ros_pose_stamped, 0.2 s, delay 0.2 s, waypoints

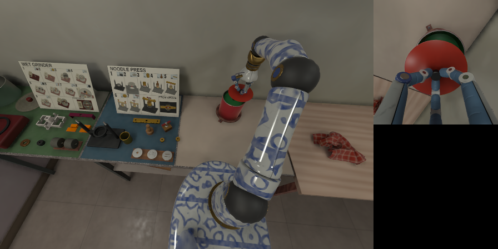R 626 -98 209, 0 0 -100, 100 -3 0, 15, tips 0 -16 146, 14 9 146, -13 7 146. Base. Head 5 58. Camera 10 157 795, 53 5 -85, 9 -100 0
pose: {position: {x: 0.6261, y: -0.0976, z: 0.2094}, orientation: {x: 0.717, y: 0.697, z: 0.001, w: 0.000}}
gripper: {position: 0.0149}
thumb: {thumb_x: 0.0000, thumb_y: -0.0156, thumb_z: 0.1458}
index: {index_x: 0.0138, index_y: 0.0087, index_z: 0.1460}
middle: {middle_x: -0.0126, middle_y: 0.0072, middle_z: 0.1456}
base: {forward: 0.0000, left: 0.0000, turn_left: 0.000}
head: {pan: 0.089, tilt: 1.011}

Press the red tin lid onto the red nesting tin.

pose: {position: {x: 0.6372, y: -0.0975, z: 0.1981}, orientation: {x: 0.719, y: 0.695, z: -0.003, w: -0.004}}
gripper: {position: 0.0154}
thumb: {thumb_x: 0.0000, thumb_y: 0.0090, thumb_z: 0.1310}
index: {index_x: -0.0164, index_y: -0.0111, index_z: 0.1220}
middle: {middle_x: 0.0169, middle_y: -0.0090, middle_z: 0.1228}
base: {forward: 0.0000, left: -0.0007, turn_left: 0.000}
